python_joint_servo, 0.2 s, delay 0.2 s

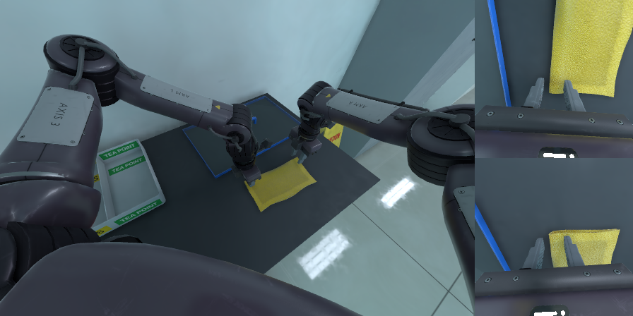R joints 96 0 -126 49 -65 27 8, 616 -67 851, 0 0 -100, -70 -71 0, 33. L joints 103 31 -121 109 -55 -2 121, 456 89 851, 12 -12 -99, -70 -71 0, 33. Torso joints 705. Base. Camera 128 24 1408, 58 19 -79, 31 -95 0
right.servo_j([1.678, 0.008, -2.194, 0.863, -1.137, 0.474, 0.137])
right.gripper.move(0.033)
left.servo_j([1.805, 0.540, -2.110, 1.909, -0.965, -0.037, 2.119])
left.gripper.move(0.033)
torso.move(0.705)
base.move(0.000, 0.000, 0.000)

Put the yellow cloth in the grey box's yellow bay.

right.servo_j([1.674, 0.000, -2.197, 0.852, -1.136, 0.478, 0.135])
left.servo_j([1.803, 0.539, -2.110, 1.903, -0.964, -0.036, 2.115])
